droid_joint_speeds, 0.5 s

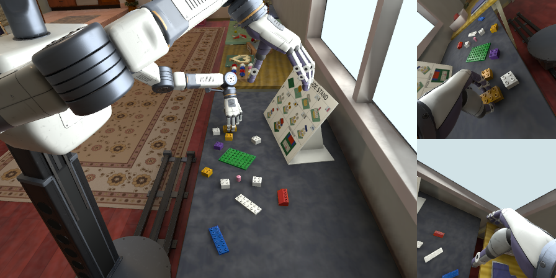R joints 109 3 -84 71 -109 88 -113, 620 76 491, 0 0 -100, 100 0 0, 96, tips 15 -12 123, 21 106 124, 4 106 125, -13 107 122, -28 104 102. L joints 4 49 16 53 82 -89 -105, 376 585 21, 0 0 -100, -43 90 0, 28, tips 15 -24 124, 24 -66 126, 6 -67 125, -10 -40 66, -21 -39 60. Torso joints 760. Base. Camera 663 -511 734, -28 77 -57, 95 31 -6

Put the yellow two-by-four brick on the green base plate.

[0.00, 0.00, 0.00, 0.00, 0.00, 0.00, 0.00, 0.00, 0.000, 0.000, 0.000, 0.000, 0.000, 0.000, 0.000, 0.000, 0.000, 0.000, 0.000, 0.000, 0.000, 0.000, 0.000, -0.06, 0.01, -0.02, 0.40, 0.03, -0.14, 0.19, 0.89, 0.006, -0.047, -0.027, -0.004, 0.027, -0.013, -0.002, 0.027, -0.013, 0.000, 0.000, -0.007, 0.001, 0.000, -0.006, 0.000, 0.000, 0.000, 0.000]
